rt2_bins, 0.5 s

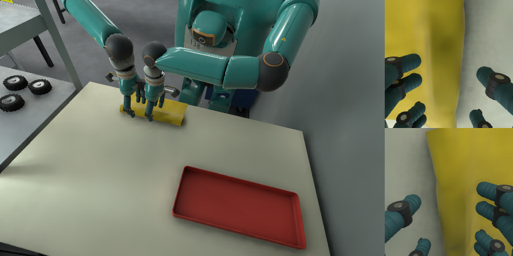R 384 -162 43, -6 5 -100, -98 -18 5, 58, tips 0 -38 146, 12 36 146, -12 37 146. L 369 -94 44, -3 -8 -100, 98 18 -4, 58, tips 0 38 145, 12 -37 147, -12 -37 146. Base. Camera 779 182 552, -61 -18 -77, -40 91 11

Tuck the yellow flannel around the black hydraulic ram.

0 127 128 107 128 128 128 136 128 128 128 128 128 128 128 128 128 127 128 107 128 128 128 137 128 128 128 128 128 128 128 128 128 128 128 128
